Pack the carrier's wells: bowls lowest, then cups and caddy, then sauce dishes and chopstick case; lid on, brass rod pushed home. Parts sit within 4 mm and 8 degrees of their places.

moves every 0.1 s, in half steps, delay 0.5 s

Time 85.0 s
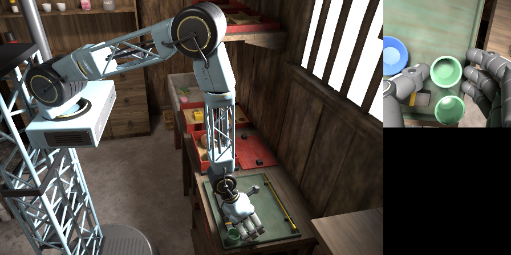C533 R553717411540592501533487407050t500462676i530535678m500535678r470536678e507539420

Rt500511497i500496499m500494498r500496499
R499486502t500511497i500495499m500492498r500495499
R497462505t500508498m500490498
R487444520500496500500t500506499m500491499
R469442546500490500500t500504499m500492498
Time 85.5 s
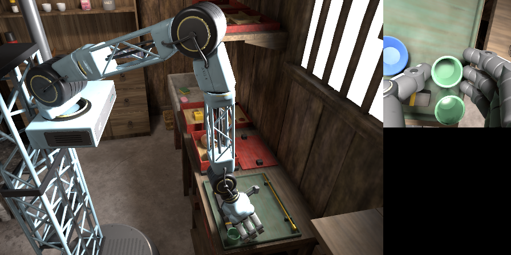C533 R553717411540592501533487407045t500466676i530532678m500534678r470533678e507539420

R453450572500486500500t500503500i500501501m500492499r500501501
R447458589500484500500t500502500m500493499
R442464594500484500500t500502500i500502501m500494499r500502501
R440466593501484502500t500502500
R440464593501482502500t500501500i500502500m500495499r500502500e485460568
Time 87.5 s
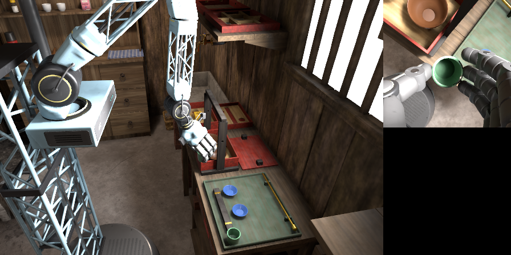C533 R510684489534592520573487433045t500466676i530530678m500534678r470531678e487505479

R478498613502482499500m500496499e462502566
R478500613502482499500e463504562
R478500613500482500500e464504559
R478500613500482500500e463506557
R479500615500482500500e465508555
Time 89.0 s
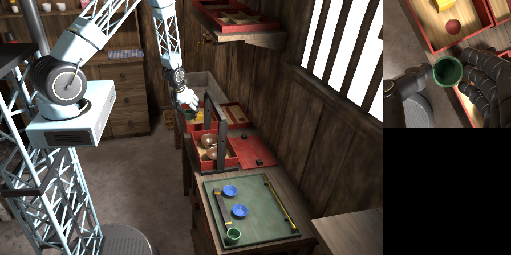C533 R494686576522592533595487472045t500466676i530530678m500534678r470530678e462511526

R526530607502482499500
R527530609502482499500
R528532606502482499500
R526538597502484499500
R521550579502488499500
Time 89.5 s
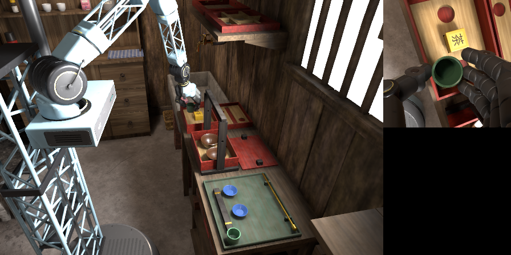C533 R498692605516592536598487487045t500466676i530530678m500534678r470530678e464524535

R514556554502492499500
R508552529
R502538508
hold
R499504498
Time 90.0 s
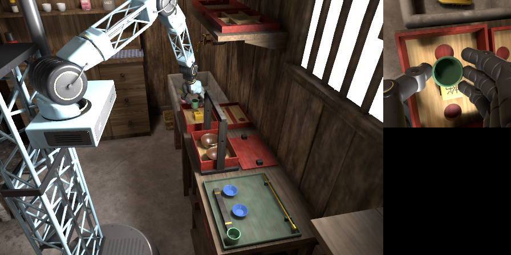C533 R504702630511592538599488501045t500466676i530530678m500534678r470530678e470543542

hold
hold
hold
hold
R499498498
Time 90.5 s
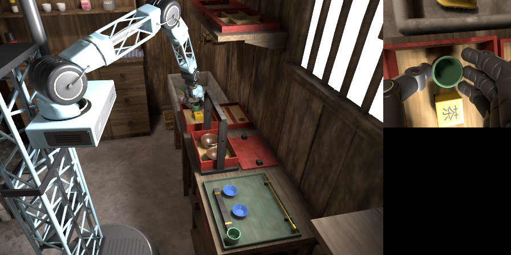C533 R505710634510592538599487503045t500466676i530530678m500534678r470530678e471552544

R499498498
hold
R499498498
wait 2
R498506499501500498500
R496512499504500499500
R494518500
R499518498502500499500
R500518500
R498518501
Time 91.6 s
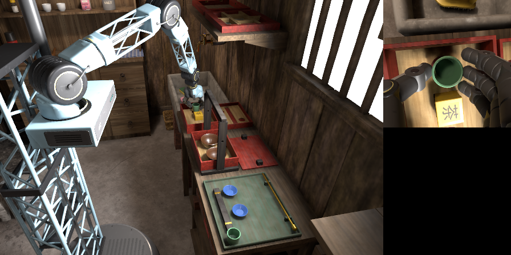C533 R505710634511592539599487503045t500466676i530530678m500534678r470530678e471552544

hold
R499504498
hold
hold
hold
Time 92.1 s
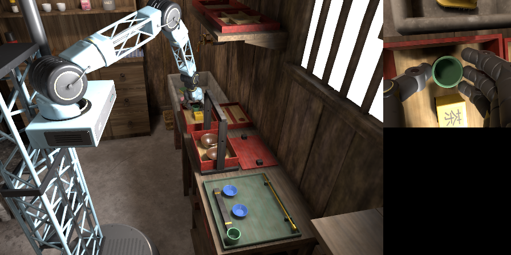C533 R504714634511591540599486503045t500466676i530530678m500534678r470530678e472556545

Rt500502500m500498500
Rt500499500m500499500
Ri500501500m500501500r500501500
Rt500499500
Rt500499500i500502500m500501500r500502500
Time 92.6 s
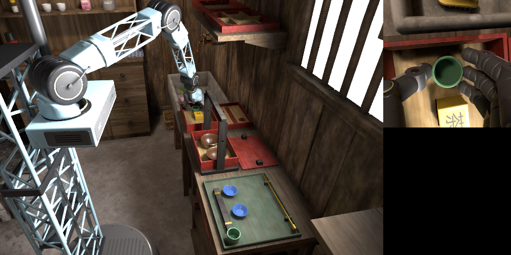C533 R504715634511591540599486503045t500466676i530530678m500534678r470530678e472556545

Rt500498500i500502500m500501500r500502500
Rt500495500i500506500m500505500r500506500
Rt500495500i500507500r500506500
hold
Rm500501500r500503500
Ri500502500m500499500
hold
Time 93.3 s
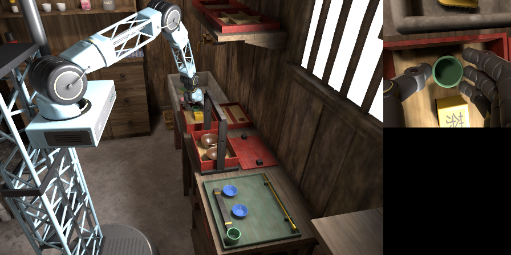C533 R504715634511591540599486503049t500464676i530531678m500536678r470532678e472556545

R499490498
R499474496
R498458494
R497450490
R498452492
R498460494
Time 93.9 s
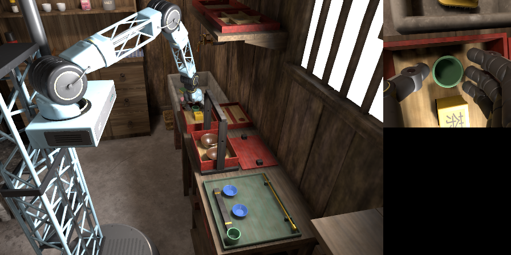C533 R504715634511591540599486503056t500460676i530538678m500539678r470538678e472556545

R499474496
hold
hold
hold
hold
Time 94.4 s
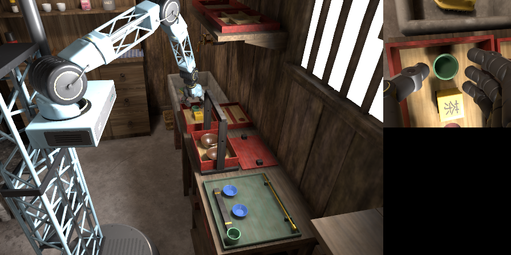C533 R503705632512591540599486503056t500460676i530539678m500539678r470538678e470546542

R491494473498502501500t500498500i500501500m500501500r500501500
R481488445498506501500r500502500
R471482415496508499500
R467480399494510500500i500501500r500501500
R469482390494510500500
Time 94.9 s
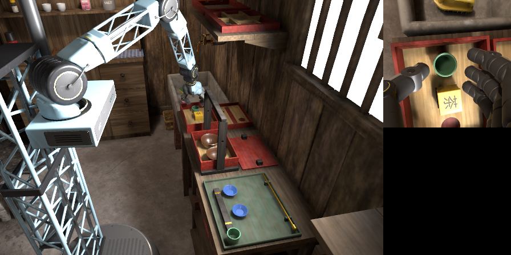C533 R503703632511591540599486503056t500460676i530539678m500539678r470538678e470545542

R472484387494510500500
R478486384492512500500
R480486385492512502500
R486488386492510502500e491458475
R494492384492510502500e495464474
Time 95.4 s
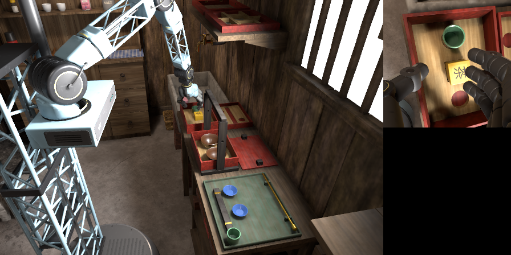C533 R497699612514592536599486497058t500458676i530539678m500540678r470540678e466531539

R498492385494510500500e501468473
R502494384494512500500e512472468
R509496384492512502500e517476464
R513496385492510502500
R517498384492510502500
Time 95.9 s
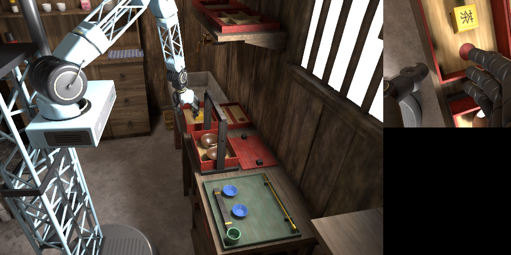C533 R493696583517594530598486488058t500458676i530540678m500540678r470540678e463520532

R519498385494510502500
R523500384494512502500
R523500384494512502500
R523500384492510502500
R524500386492510502500
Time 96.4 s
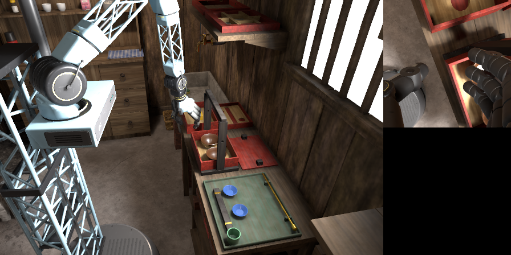C533 R495695554519595524597485480058t500458676i530540678m500540678r470540678e468514523

R524500386494510502500e531496453
R522500387494510502500e531498453
R522500387494510500500e531498446
R524500386492512500500e532498440
R525500384492512502500e531498436
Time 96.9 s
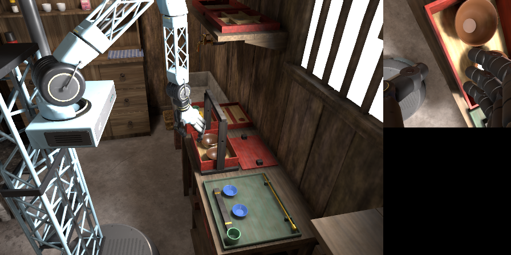C533 R501694524520597517595485471058t500458676i530540678m500540678r470540678e478512509

R526498388494510502500
R526500388494510502500
R528500387494512502500
R529500391494510502500
R528500402494510502500
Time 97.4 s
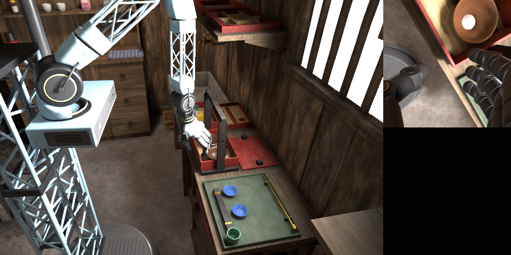C533 R507694496520597510592485463058t500458676i530540678m500540678r470540678e486511494

R523500424496508501500
R517500446496506501500
R509500471
R503498489
hold
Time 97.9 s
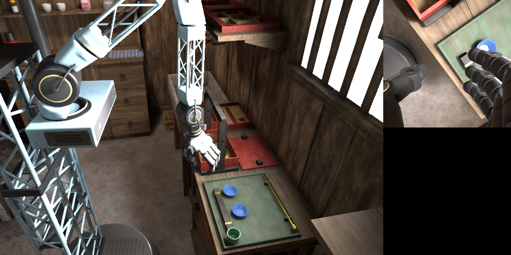C533 R514695468520598504588484456058t500458676i530540678m500540678r470540678e493511474

hold
hold
hold
hold
R502502501
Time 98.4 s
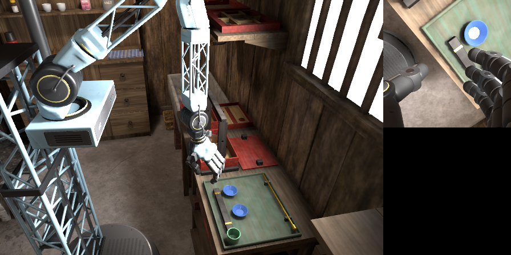C533 R516694461519598502587484454058t500458676i530540678m500540678r470540678e494511469

hold
R501502502
hold
hold
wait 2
R503500495
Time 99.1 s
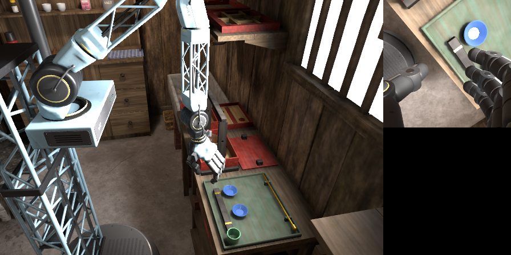C533 R516695461519598502587484454058t500458676i530540678m500540678r470540678e494511469

R509500487498500499500
R515502477496502499500
R519504470496504499500e507504486
R521504463496504499500e507506473
R525504452494504500500e508506469
R527504447492504500500e510508468
R530506442492506500500e511510464
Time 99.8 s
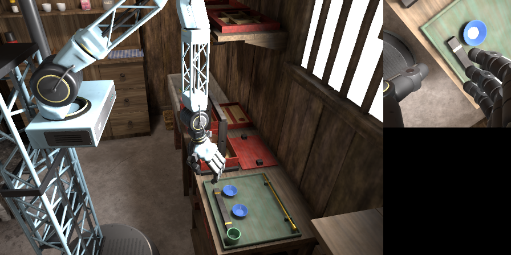C533 R517695459520598501587483454058t500458676i530540678m500540678r470540678e495512469

R529508437492506500500e512512460
R530508432492506500500e512512458
R525506431492506502500e510510458
R525506431495508503500e510512458
R523508432497508503500e509512456
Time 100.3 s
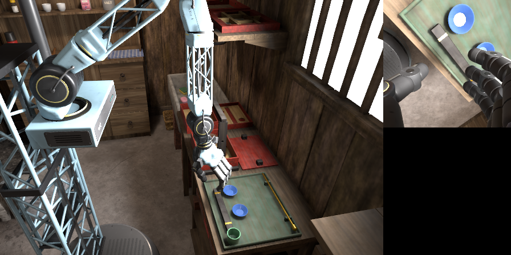C533 R523696448520598495585480452058t500458676i530540678m500540678r470540678e497514461

R523508432497506503500e508512452
R520508435499506502500
R520506441501506502500
R516506444501506502500
R515506448501506502500
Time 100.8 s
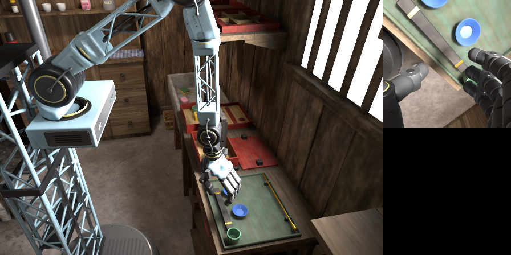C533 R530698431517598488583479448058t500458676i530540678m500540678r470540678e499517450

R514506453502506501500
R513504457504504499500
R511504464
R511502472502502499500
R509502479502502499500e500506484
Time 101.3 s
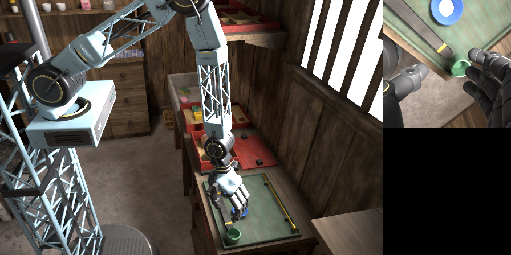C533 R535700416514598487580481444058t500458676i530540678m500540678r470540678e501520439

R506500484502502499500e499504488
R501502487e500502492
R502500493
hold
hold
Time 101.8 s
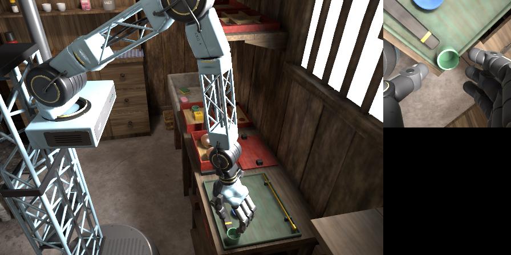C533 R538701406514598489579482441058t500458676i530540678m500540678r470540678e500521430

hold
hold
R501524498
R501548498
R501564496
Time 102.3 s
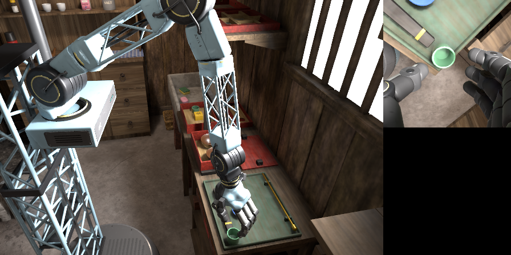C533 R539701405514598489578483440058t500458676i530540678m500540678r470540678e500522429

R503560497
R503550497
R502538501
R500520500
R500506500
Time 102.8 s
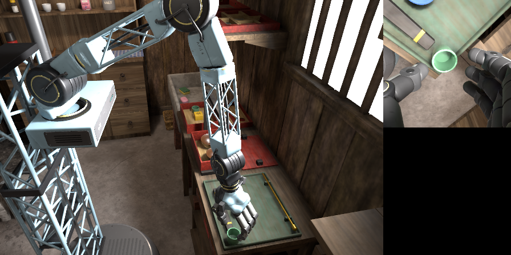C533 R539709404513599489578483440058t500458676i530540678m500540678r470540678e504528426

hold
hold
Rt500502500i500498500m500498500r500498500
Rt500505500i500495500m500494500r500495500
hold
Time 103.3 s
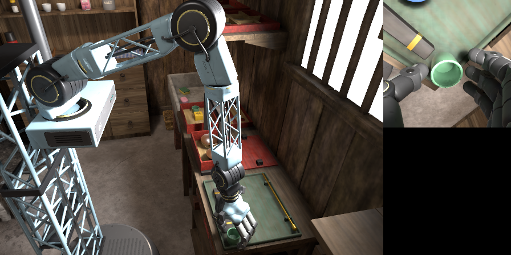C533 R539717404514598489578483440058t500458676i530540678m500540678r470540678e506536423

Rt500505500i500495500m500494500r500495500
Rt500505500i500495500m500495500r500495500
Rt500502500i500499500m500498500r500499500
Rt500506499i500498500m500497499r500498500
Rt500510497i500497499m500495498r500497499
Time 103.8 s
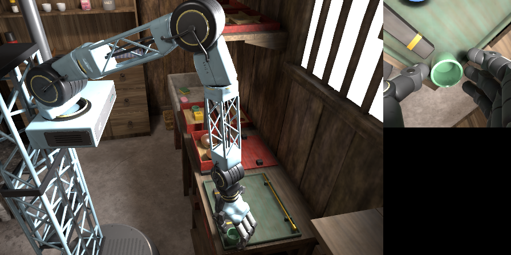C533 R539717404514598489578482440051t500461676i530536678m500536678r470536678e506536422

R500496500t500511497i500495499m500494498r500495499
R497476505t500511497i500495499m500492498r500495499
R493454514t500508498
R480446541t500506499
R463454572t500505499m500492499
R452466593t500504499i500501500m500493499r500501500
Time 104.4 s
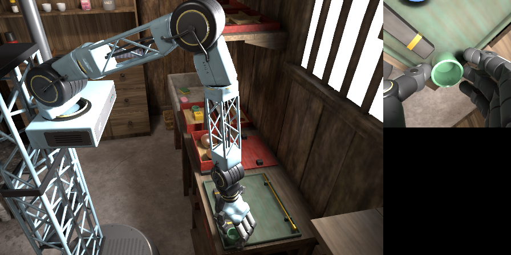C533 R539717404514598489578483440044t500466676i530531678m500533678r470532678e506536422

R449474603t500503499e489464551
R447478603t500502500i500502501r500502501e491470550
R447478605m500494499
R447478605m500492499
R447478605m500494499
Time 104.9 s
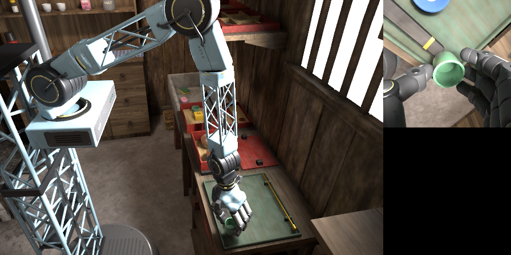C533 R534707414514598489578482440044t500467675i530528677m500534678r470528677e502524431

R449480605m500495499
R451480604500498500500t500503499i500501500r500501500
R452482608500496500500
R454484609501494502500t500502499m500496499e485486576
R457486611501492502500m500495499e484488579
